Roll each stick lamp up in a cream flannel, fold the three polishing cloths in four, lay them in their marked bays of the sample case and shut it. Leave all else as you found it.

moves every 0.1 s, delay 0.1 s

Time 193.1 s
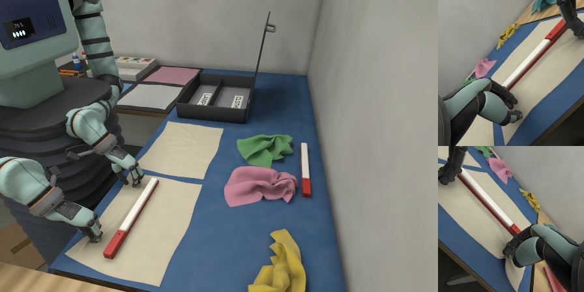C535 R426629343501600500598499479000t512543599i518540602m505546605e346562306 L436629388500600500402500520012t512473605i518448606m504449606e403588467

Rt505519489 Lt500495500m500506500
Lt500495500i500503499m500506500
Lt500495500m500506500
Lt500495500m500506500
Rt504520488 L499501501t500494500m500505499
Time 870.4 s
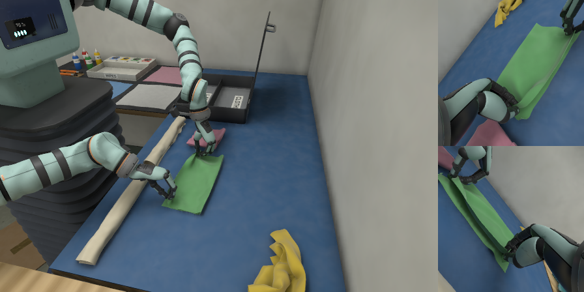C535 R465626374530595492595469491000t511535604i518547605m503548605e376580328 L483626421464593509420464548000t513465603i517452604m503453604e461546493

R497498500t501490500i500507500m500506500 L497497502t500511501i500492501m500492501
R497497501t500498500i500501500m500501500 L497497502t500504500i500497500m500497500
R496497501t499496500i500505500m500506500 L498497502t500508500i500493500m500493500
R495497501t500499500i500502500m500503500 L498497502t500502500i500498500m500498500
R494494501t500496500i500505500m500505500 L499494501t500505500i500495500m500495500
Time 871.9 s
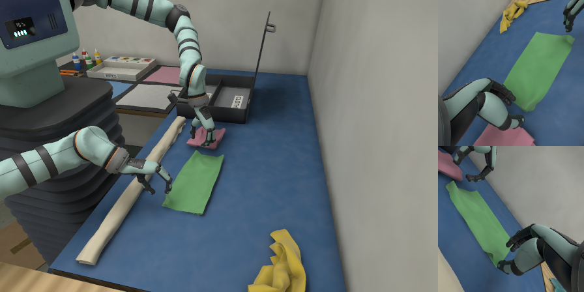C535 R461620372529596494596471500029t512519605i518560605m503560605e374577322 L483616425466594509420467550030t513482604i518439605m503439605e462540500

R503496496500489502500t500499500 L502491508499501497500
R504496497499488503500 L502491508499501497500
R504497497499487503500t500499500i500501500m500501500 L502491508499501497500i500499500m500499500
R505497496499486503500 L503491509498502496500
R505497496499485503500t500499500 L503491509498502496500e498492511
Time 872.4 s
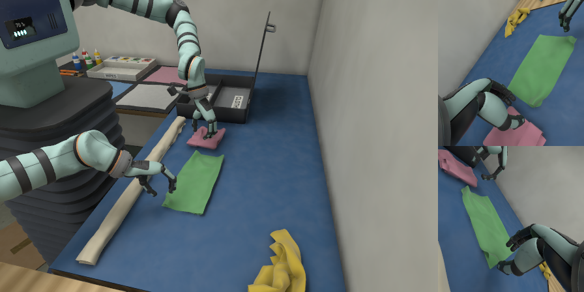C535 R464619370525597498594476523031t512518605i518561605m503561605e381568312 L485612429472596507419473552031t512482604i518439605m503439605e461537505

R505497496499484503500 L502491510499502496500
R505497496499484503500t500499500 L502491510499502495500
R505497496499484504500 L503491509498502495500
R505497496499483504500i500501500m500501500 L503491510498502496500
R506497495499483504500 L503492510498502496500
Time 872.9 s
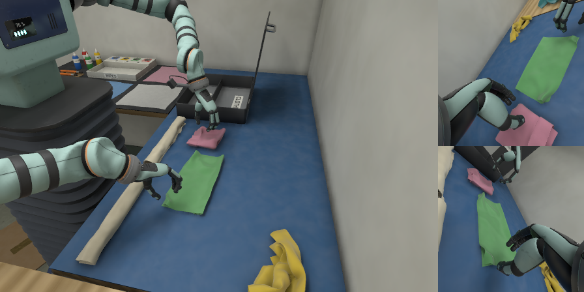C535 R467619368519598502584482551032t512517605i518562605m503562605e392555304 L487608434481598505419482556032t512482604i518438605m503438605e459534512

R506497496499483504500t500499500 L503492510498501495500t500501500
R506497497499483504500 L502492510498501495500
R505497497499483504500 L502492510498502495500
R505498497498484504500 L502493509498502496500
R506498497498485504500t501499500i500501500m500501500 L503493509499502496500m500499500
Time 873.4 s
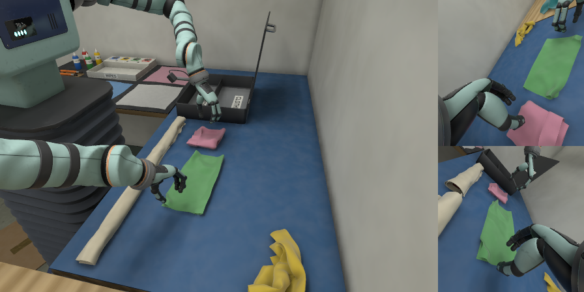C535 R470618366512599505564488576034t512516604i518563605m503563605e410534303 L489604439490600502420491560032t512483604i518438605m503438605e455531519

R506497497498485503500 L503493509499502496500
R505497496498486503500 L502493508498501496500
R504497496498487503500t500499500 L502494508498501496500
R503497497498487503500i500501500m500501500 L501494507499502496500i500499500
R503498498499489503500e516492525 L500494506499501497500
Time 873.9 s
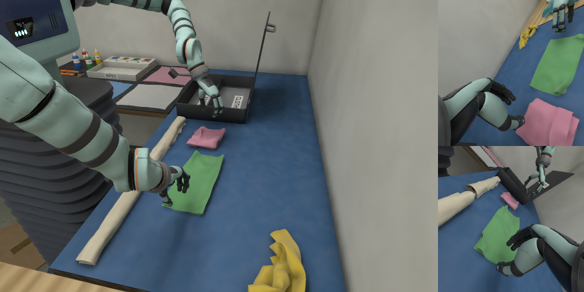C535 R473618364506600505543493590036t513515604i518564605m503564606e430514319 L492601444498600499422499562033t512483604i518438605m503437605e452529524

R503498498499490503500t500499500e509498516 L501495505499501498500
R501498498499492502500 L501495504499501498500
R501499498499494501500 L501495503499501498500
R500499499499496501500
L499498500500500499500
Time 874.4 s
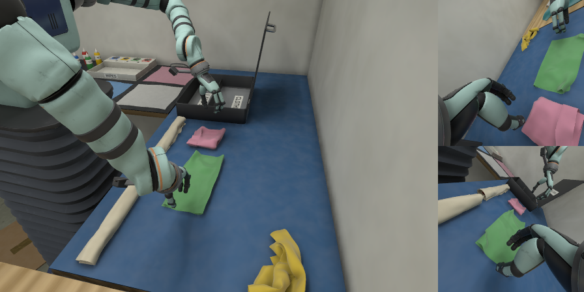C535 R475617363501600503528496596037t513514604i518564605m503564606e435511327 L493599447502600498423503564033t512483604i518437605m503437605e450528527

hold
hold
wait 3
L498499499
hold
hold
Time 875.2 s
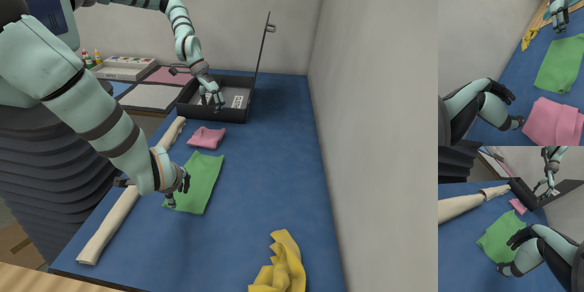C535 R475617363501600503528497596037t513514604i518564605m503564606e436511328 L492599446502600498423503564033t512483604i518437605m503437605e450528527

hold
R499502502e499507498
R499506503
R498508504
R498509505500499499500
R498511505e498516499
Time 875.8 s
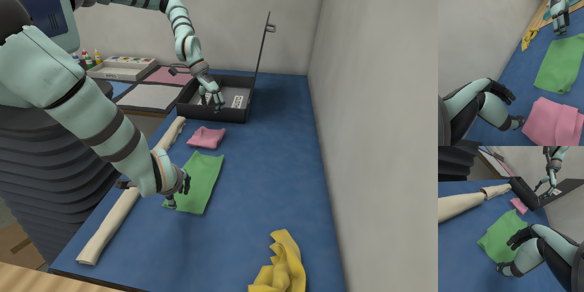C535 R475620365501600503528497596037t513514604i518564605m503565606e436514328 L492599446502600498423503564033t512483604i518437605m503437605e450528527

R498511505e497517498
R498510505e498515500
R498510505e500513504
R498508504501499500500
R498505503
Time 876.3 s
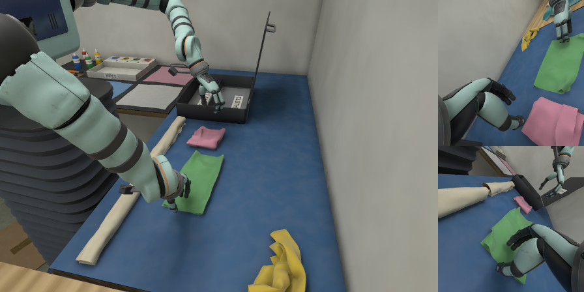C535 R474627368501600503527497596037t513514604i518564605m503565606e435522328 L492599446502600498423503564033t512483604i518437605m503437605e450528527

R499502501
R499500500
hold
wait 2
R499499500
hold
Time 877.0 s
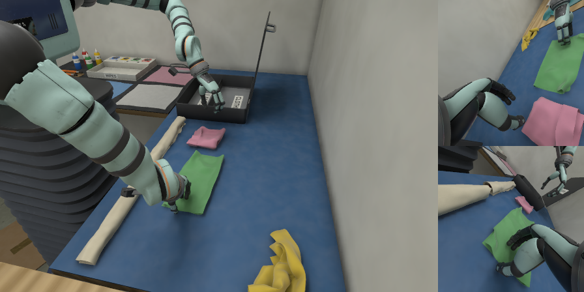C535 R474629368501600504526496597037t513514604i518564605m503565606e435524329 L492599446502600498423503564033t512483604i518437605m503437605e450528527

hold
R499500500
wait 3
Rt500502500i500499500m500499500
R499500500t500501500
Rt500502500i500498500m500498500
R499500501t500505499i500497499m500498499
Rt500510499i500494499m500497499
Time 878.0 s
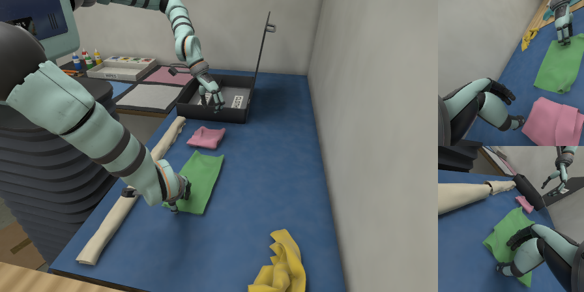C535 R474629369501600504526496597036t513514604i518563605m503563605e435524329 L492599446503600498423503564033t512483604i518437605m503437605e450528527

R499500502t501514498i500492499m500496499
Rt501510499i500495500m500497500
Rt501511498i500495499m500496499
R499499501t500508498i500495499m500496499
R499499502m500496499
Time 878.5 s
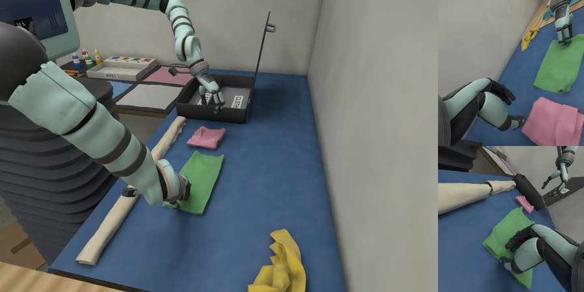C535 R474630369501600504526496597017t514527603i518555604m503558604e435525330 L492600446502600498423503564033t512483604i518437605m503437605e450528527

Rm500497500
R499499501i500498500m500497500
R500500501t500502500i500498500
R500501501m500498500
Rt500500501
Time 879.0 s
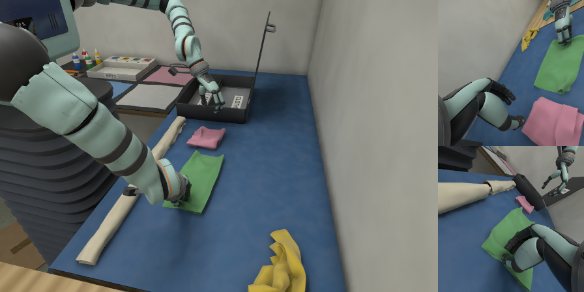C535 R474630370501600504526496597007t513532602i518550603m503553604e435525330 L492599446503600498423503564033t512483604i518437605m503437605e450528527

Rt500498501i500501501m500500501
Rt500497501i500502501
Rt500496501
Rt500496502i500503501
R499498499t499496502
R499496499t499495502i500504501m500502501
R499495499t500493501i500504501m500503501
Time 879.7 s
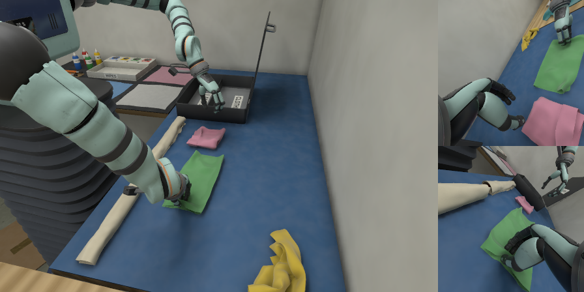C535 R475629370501600504526496597010t513529603i518552604m503553604e435525331 L492600446502600498423503564033t512483604i518437605m503437605e450528527

R498492499t500493501i500505501m500504501
R498491500t500495500m500502500
R500494500t500494500i500506500m500505500
R501496499t500498500i500502500m500502500
R502497498t500493500i500506500m500507500
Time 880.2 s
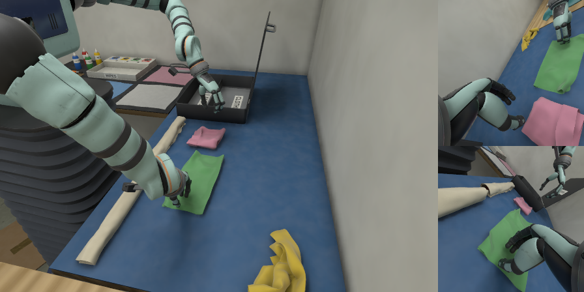C535 R475627370501600504526496597024t513521604i518558605m503558605e435522330 L492599446503600498423503564033t512483604i518437605m503437605e450528527

R504498498t500497500i500502500m500502500
R504498498t500493500i500507500m500507500
R503498498t500498500i500502500m500502500e499503500
R503498498499501499500t500493500i500507500m500507500e498504497
R503498498t500494500m500506500e500502500
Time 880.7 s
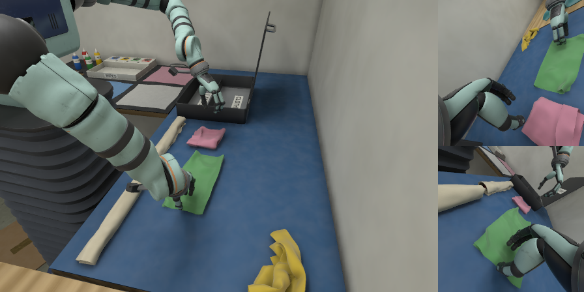C535 R477626369501600504526496596036t513515604i518564605m503564605e436523330 L493599446502600498423503564033t512483604i518437605m503437605e450528527

R501498498500500500500i500505500m500505500
hold
hold
hold
R500500500m500499500
R500502499t500501500i500499500
